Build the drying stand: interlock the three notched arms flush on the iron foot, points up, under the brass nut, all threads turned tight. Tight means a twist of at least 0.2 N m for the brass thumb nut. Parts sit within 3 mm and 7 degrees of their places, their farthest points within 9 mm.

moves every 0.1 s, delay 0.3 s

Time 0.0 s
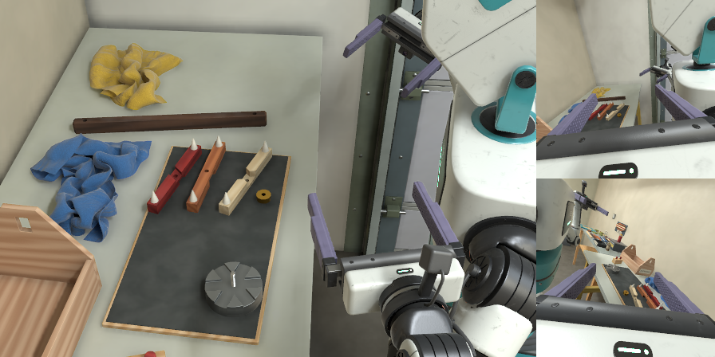C542 R548676523437507423424473560128e618734542 L528649409485507599599499515128e532719343

hold
B499500505
B495500518
B489500535
B485499549
R500499499 B482499559
L500500500 B481499564
L501500499 B481499564
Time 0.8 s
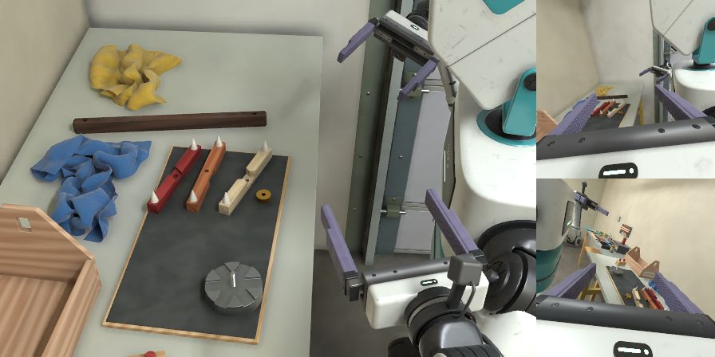C542 R544676516444507417419473552128e612734542 L536649401476507597597499524128e546719336

B483499558
B486499547
L499500501 B490500533
R500501501 B495500516
L498500501
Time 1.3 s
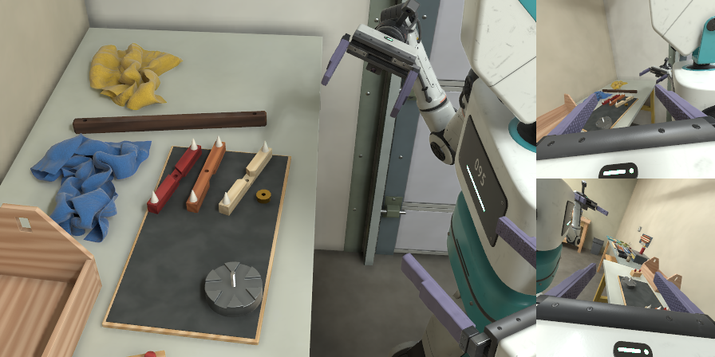C542 R538676500465507407409473532128e598733541 L556649386454507589589499546128e580719325

hold
hold
hold
R489504499503501498500
R476509498507502495500
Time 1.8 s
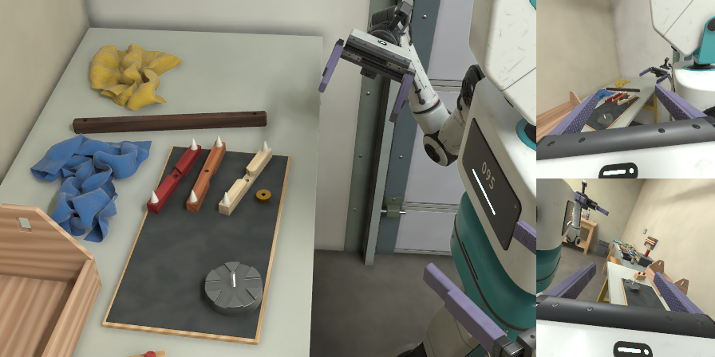C542 R538676499467507406408473530128e597734540 L558649385452507588588499548128e584719324

R467514498510503493500
R462517500512504491496
R462519503514505490500
R465519506514505490473
R470519509514505491500
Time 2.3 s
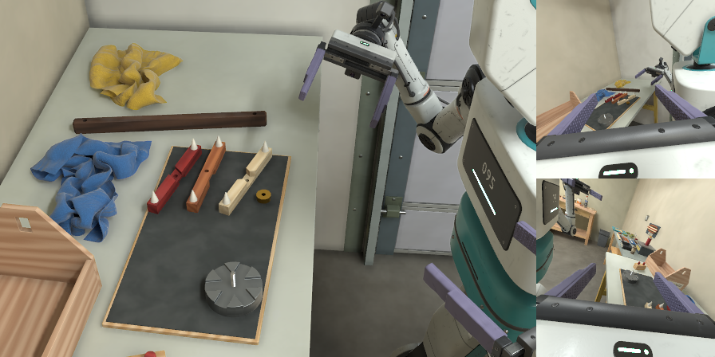C542 R525682498465523409407479530128e591726549 L558649385452507588588499548128e584719324

R474519511514505491475
R476518512514505490500
R478518513514505490474
R480518514514505491500
R481518515514505491483
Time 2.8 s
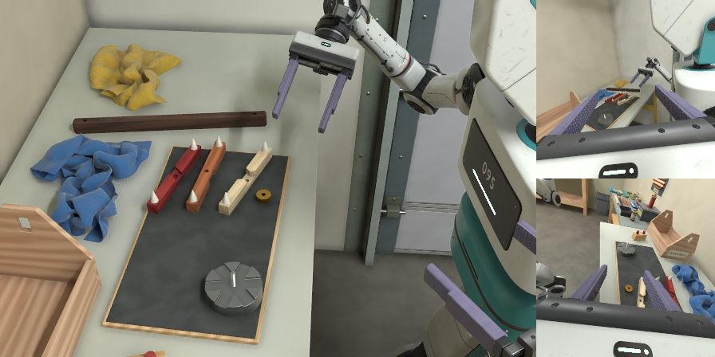C542 R508693503466553422406489533078e585709563 L558649385452507587588499548128e584719324

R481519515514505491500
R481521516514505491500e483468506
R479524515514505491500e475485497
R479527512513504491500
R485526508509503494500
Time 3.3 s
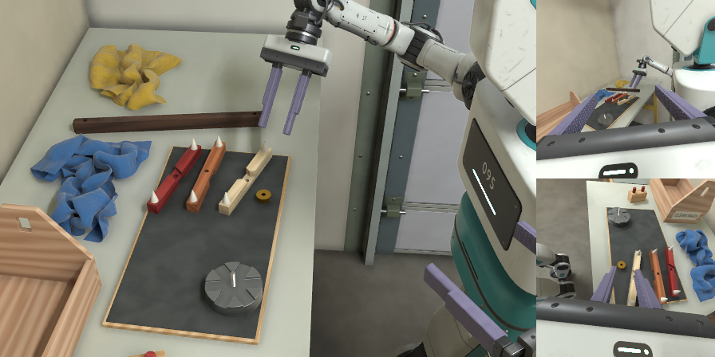C542 R498703511473577443408496539040e578689570 L558649385452507587588499548128e584719324

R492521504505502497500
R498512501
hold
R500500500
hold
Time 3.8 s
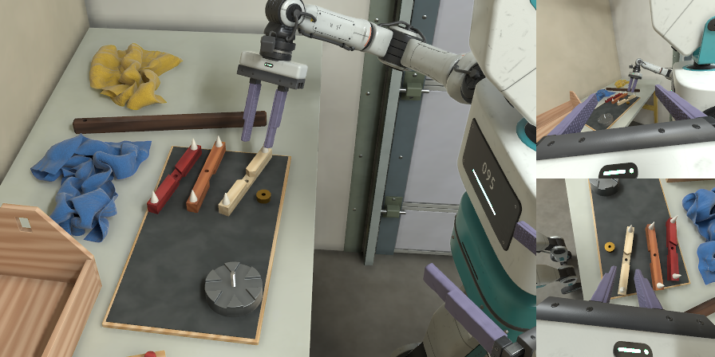C542 R491715515479587455410500543040e569690567 L558649385452507588588499548128e584719324

R499500498
R497498489
R495498480
R494507474
R494518474
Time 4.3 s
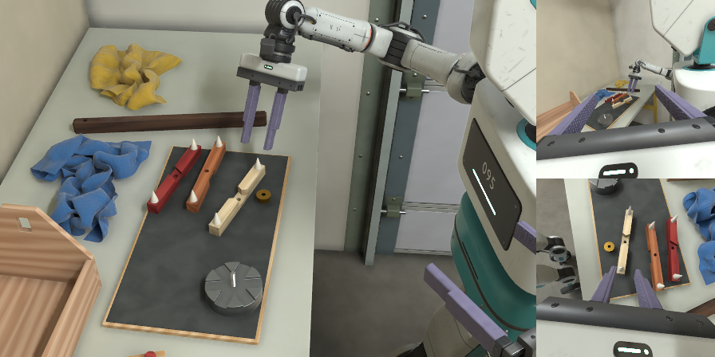C542 R490715513479587455410500543040e568690566 L558649385452507588588499548128e584719324

R496525482500500500500
R499526492
R500523498
R500518499
R499510500
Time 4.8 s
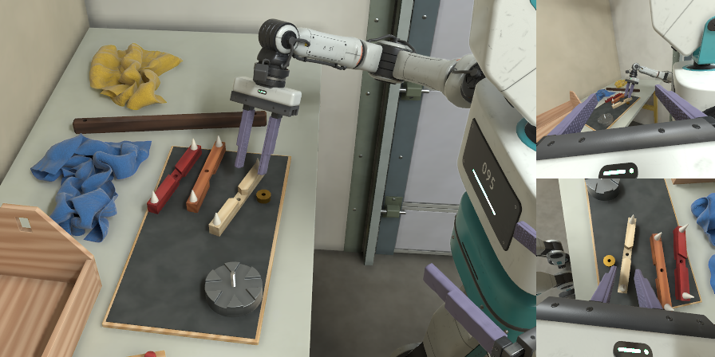C542 R488724503479587456410500543040e564696562 L558649385452507588588499548128e584719324

R500503500
hold
R500500500500500500460
hold
hold
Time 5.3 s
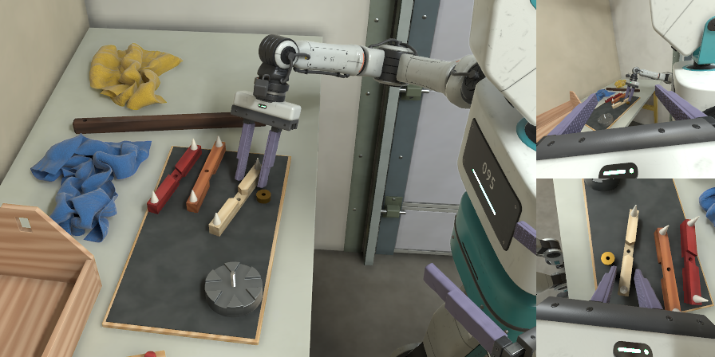C542 R488729503479587456410500543040e566697563 L558649385452507588588499548128e584719324

hold
hold
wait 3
R500489500
R500478497
R500468488
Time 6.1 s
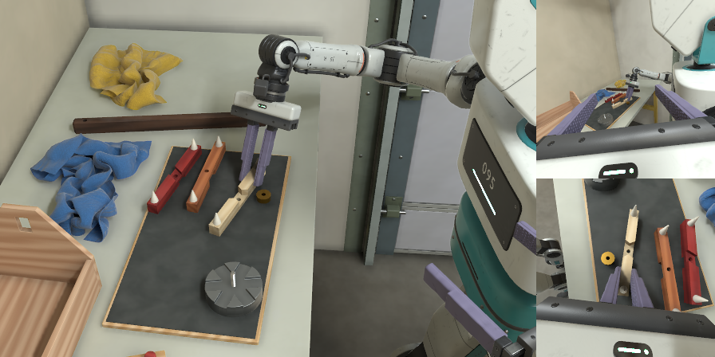C542 R488729503479587456410500543021e566697562 L558649385452507588588499548128e584719324

R500465477
R500470466
R500479457
R500487453
R501493452499499500500
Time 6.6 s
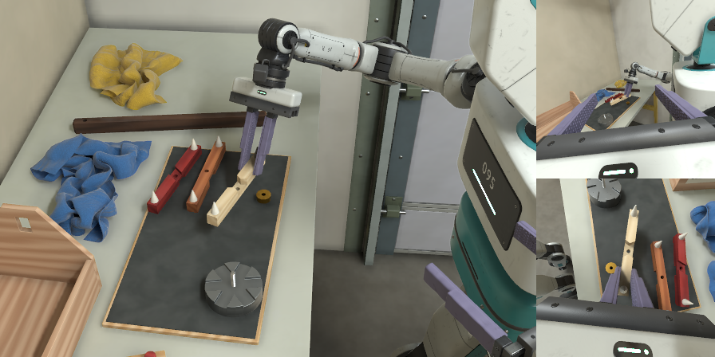C542 R488715496479587456410500543021e556695558 L558649385452507588588499548128e584719324

R500497452e475506470
R500499453e477506469
R500501456
R500501459
R500502462500499500500
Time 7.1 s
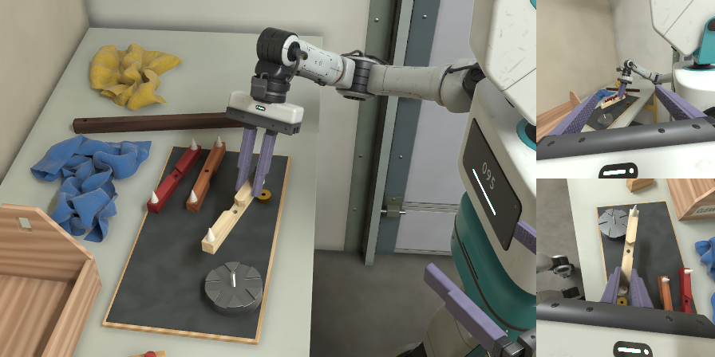C542 R488710472479587456409500542021e543696546 L558649385452507587588499548128e584719324

R500503466
R500505474
R501507482
R500505491
hold
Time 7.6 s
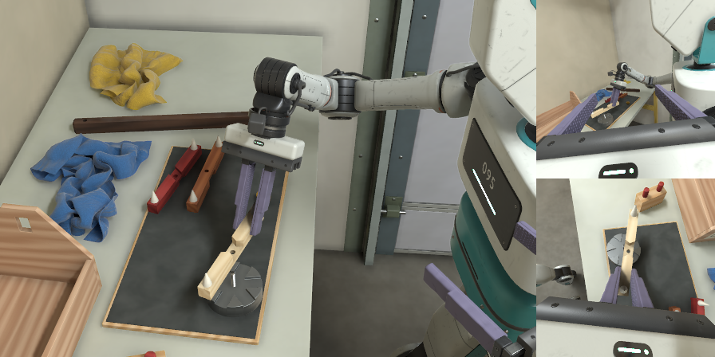C542 R487712448480588456409500542021e533697529 L558649385452507587588499548128e584719324

hold
hold
hold
hold
R500501500499500501500
R500503500
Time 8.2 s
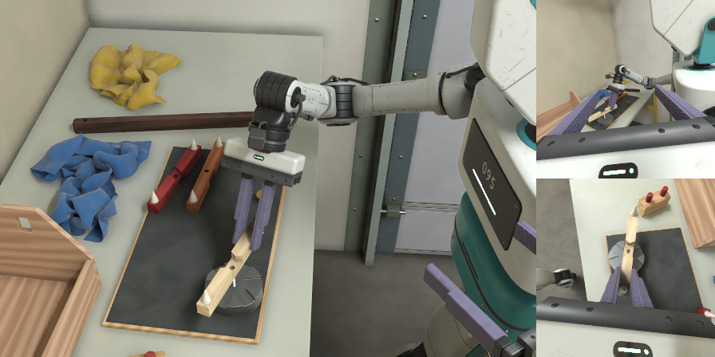C542 R487713445480587456409500542021e532698528 L558649385452507588588499548128e584719324

R500505501
R500505500500499500500
R500505500
R500505500
R500505500
R500505500
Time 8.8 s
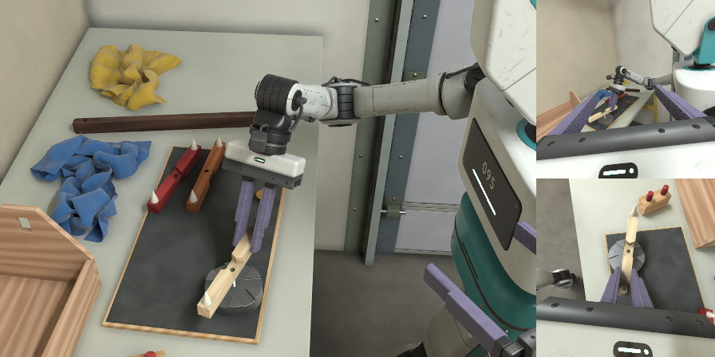C542 R487715445480587455409500541021e533699529 L558649385452507588588499548128e584719324

R500505500
R501505500
R501505500
R500505500
R500505500
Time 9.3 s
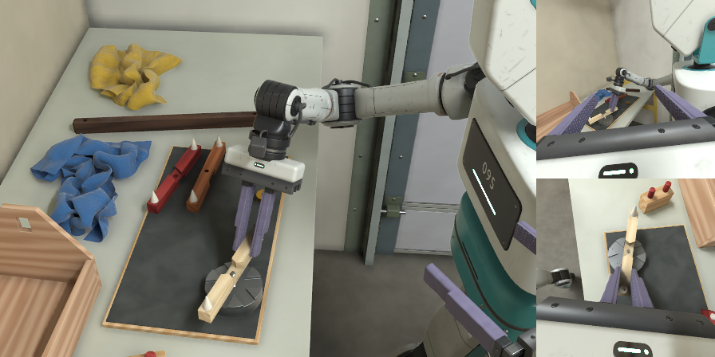C542 R487718445480587455409500541021e534701529 L558649385452507588588499548128e584719324

R500505500
R500505500
R500505500
R500505500
R500505500
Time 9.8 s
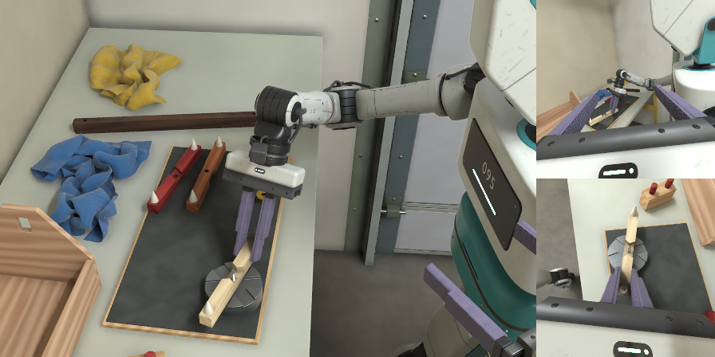C542 R487721445480587455409500541021e535702530 L558649385452507588588499548128e584719324

hold
hold
hold
R500501501
R500499501503501498500
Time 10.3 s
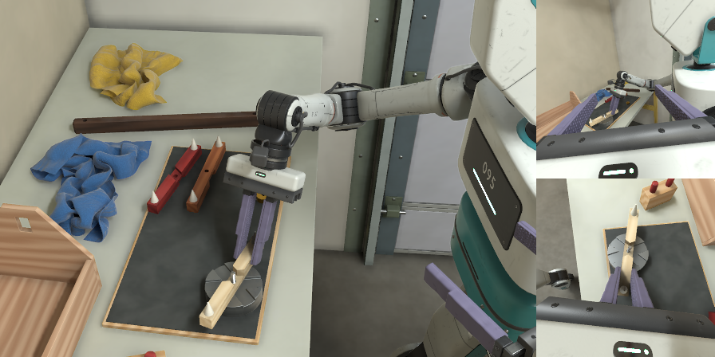C542 R487723445479586454409500541021e536703530 L558649385452507588588499548128e584719324

R500497500504501498500
R500498499503500499500
R500501500
R500503500
R500503500
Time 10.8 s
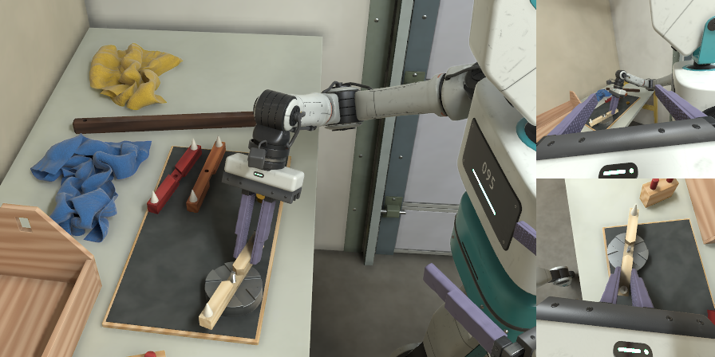C542 R487722445481589458409500542021e534701528 L558649385452507588588499548128e584719324

R500502500
hold
hold
R500501500501500500517
hold
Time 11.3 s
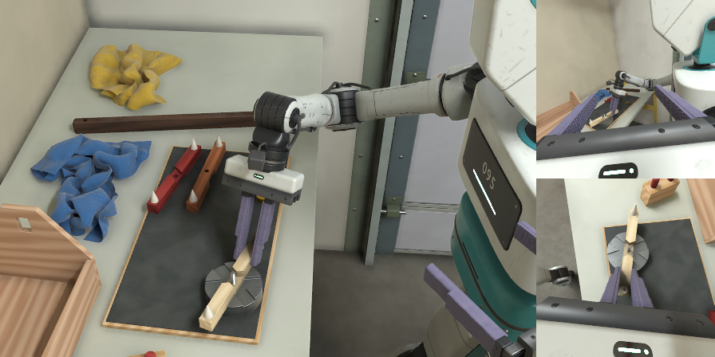C542 R487723445481588457409500541021e535702529 L558649385452507588588499548128e584719324

hold
R500501500500500499500
hold
hold
hold
hold
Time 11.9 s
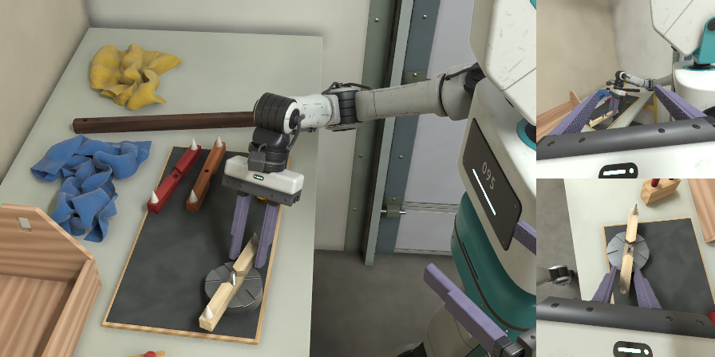C542 R487724445481589458409500541038e535702529 L558649385452507588588499548128e584719324

R500488500
R500476501e493491494
R496468509
R491466519e493476508
R484475532501500500500e499474520
R480487541501499500500
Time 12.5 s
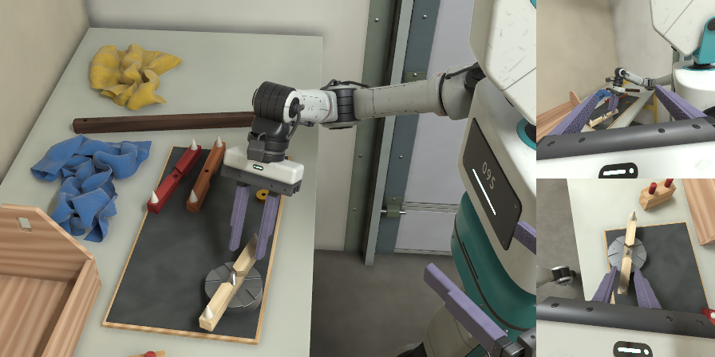C542 R487715447481589458409500541038e532698528 L558649385452507588588499548128e584719324

R478495545
R478499546500499500503
R478500545501499500500
R478501545
R478501545501499500500
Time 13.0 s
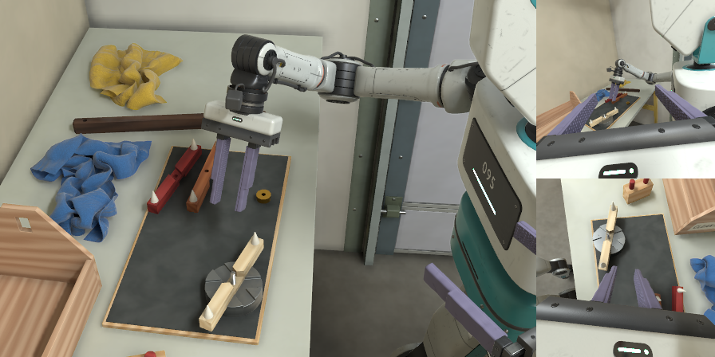C542 R476707469482589458408500540038e535689539 L558649385452507588588499548128e584719324

R478501545
R479501544501500500500
R480503542502499500500
R480504540
R481506538
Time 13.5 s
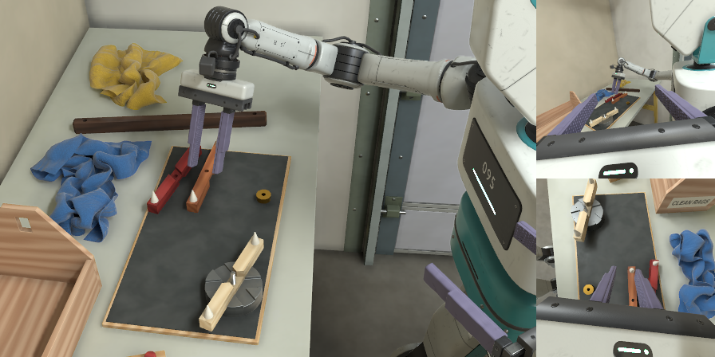C542 R466708491483589459408500539041e537686544 L558649385452507588588499548128e584719324

R483508536501500500500
R484511532
R489515522
R494516512501500501500
R497511505
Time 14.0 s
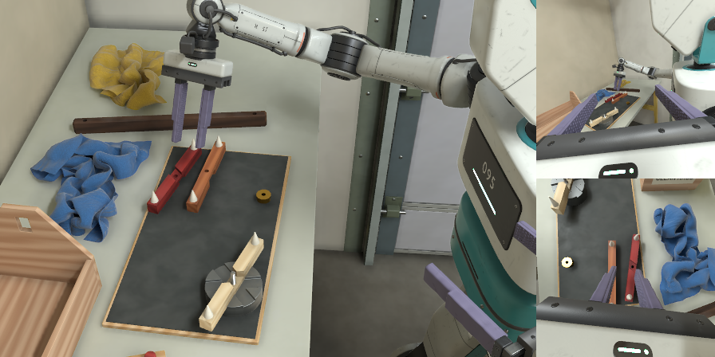C542 R455712514484590459407501537041e535679543 L558649385452507587588499548128e584719324

hold
R500500500
hold
R500501500
R500509499
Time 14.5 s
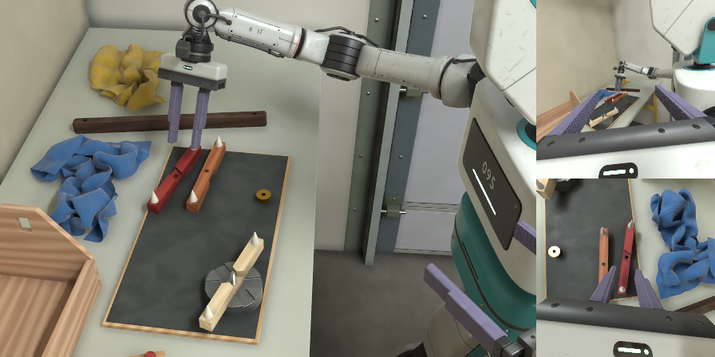C542 R454716518484590460407500537041e536680543 L558649385452507588588499548128e584719324

R500518499
R500523500500500499500
R500522500
R500519500
R500515500
